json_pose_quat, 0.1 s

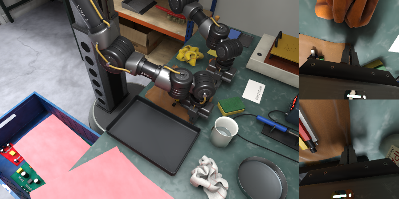R 522 -153 14, 0 0 -100, 100 0 0, 3. L 524 67 14, 0 0 -100, 100 -1 0, 5. Base. Camera 637 -634 741, -35 51 -79, 83 56 0
{"right": {"position": [0.522, -0.153, 0.014], "rotation": [0.000, 0.708, 0.706, 0.002], "gripper": 0.003}, "left": {"position": [0.524, 0.067, 0.014], "rotation": [0.001, -0.711, -0.703, 0.000], "gripper": 0.005}, "base": [0.000, 0.000, 0.000]}

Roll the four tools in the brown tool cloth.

{"right": {"position": [0.519, -0.153, 0.012], "rotation": [0.001, 0.708, 0.706, 0.001]}, "left": {"position": [0.521, 0.067, 0.011], "rotation": [0.001, -0.711, -0.704, 0.000], "gripper": 0.004}}
